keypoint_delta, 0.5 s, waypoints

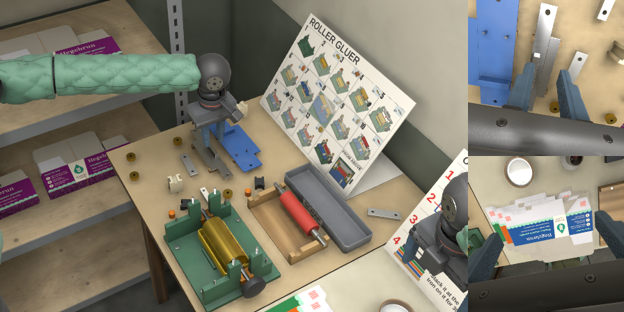R 335 800 476, 0 100 0, 49 0 -87, 110. L -40 1003 1008, 0 100 -1, -87 0 -49, 28. Base. Camera 1103, 1 73 69, 100 -1 0

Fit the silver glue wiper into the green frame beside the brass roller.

R500500500 L496544534500500502500499502
